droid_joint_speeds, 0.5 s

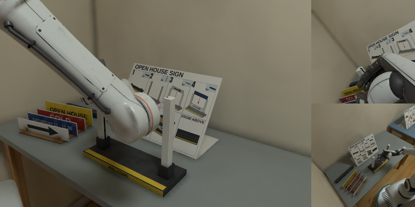R joints 24 1 135 42 108 -96, 412 138 237, -36 89 -29, 91 40 9, 12, tips 22 51 175, 30 82 178, 6 86 178, -18 85 172, -39 88 155. Torso joints 353. Base. Camera 161 -524 467, 56 76 -34, 81 -59 2

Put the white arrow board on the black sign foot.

[-0.41, -0.80, -0.08, 0.00, -0.57, 0.86, 1.00, 0.002, 0.025, -0.006, 0.000, -0.013, -0.005, 0.000, -0.009, -0.002, 0.000, 0.000, 0.000, 0.000, 0.000, 0.000, 0.000, 0.000, 0.000, 0.000]
